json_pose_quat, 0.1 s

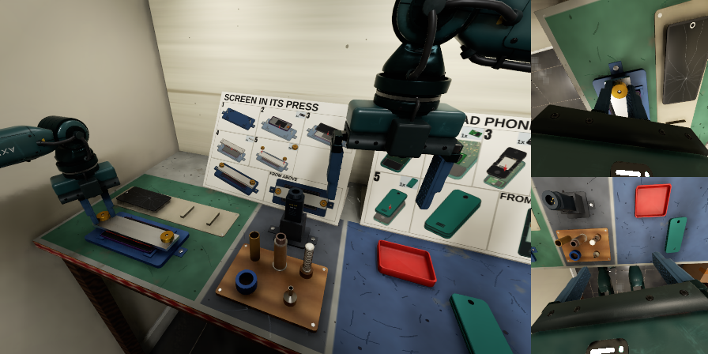R 407 -89 227, 0 0 -100, 0 -100 0, 110. L 480 481 42, 0 0 -100, 80 -60 0, 25. Base. Camera 118 16 415, 84 15 -52, 18 -98 0
{"right": {"position": [0.407, -0.089, 0.227], "rotation": [0.000, -1.000, 0.000, 0.000], "gripper": 0.110}, "left": {"position": [0.480, 0.481, 0.042], "rotation": [0.002, 0.894, 0.448, 0.001], "gripper": 0.025}, "base": [0.000, 0.000, 0.000]}

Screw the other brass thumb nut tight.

{"left": {"position": [0.481, 0.481, 0.042], "rotation": [0.002, 0.933, 0.360, 0.003], "gripper": 0.015}}
